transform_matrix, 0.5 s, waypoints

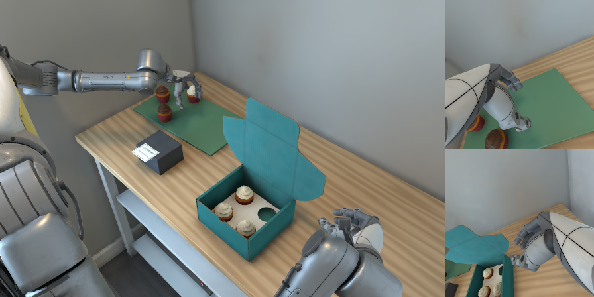R 574 -388 312, 4 85 -52, 98 -13 -14, 22, tips 15 32 134, 25 69 135, 6 70 135, -11 70 131. L 649 371 134, 10 -17 -98, -94 -35 -3, 69, tips 12 -9 134, 26 -93 136, 7 -93 135, -11 -43 71. Base. Camera 137 -692 966, 38 63 -67, 84 -54 -3
right matrix: 0.189 0.981 0.037 0.574 0.510 -0.130 0.850 -0.388 0.839 -0.141 -0.525 0.312; gripper: 0.022; thumb: 0.015 0.032 0.134; index: 0.025 0.069 0.135; middle: 0.006 0.070 0.135; ring: -0.011 0.070 0.131
left matrix: 0.340 -0.935 0.097 0.649 -0.921 -0.352 -0.167 0.371 0.190 -0.032 -0.981 0.134; gripper: 0.069; thumb: 0.012 -0.009 0.134; index: 0.026 -0.093 0.136; middle: 0.007 -0.093 0.135; ring: -0.011 -0.043 0.071
base: 0.000 0.000 0.000

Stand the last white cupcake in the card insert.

right matrix: 0.189 0.981 0.037 0.574 0.510 -0.130 0.851 -0.387 0.839 -0.142 -0.525 0.312; thumb: 0.016 0.032 0.134; middle: 0.006 0.069 0.135
left matrix: 0.584 -0.784 0.210 0.735 -0.737 -0.620 -0.269 0.524 0.341 0.002 -0.940 0.112; gripper: 0.068; thumb: 0.012 -0.008 0.134; index: 0.026 -0.094 0.136; middle: 0.007 -0.094 0.135; ring: -0.011 -0.044 0.071
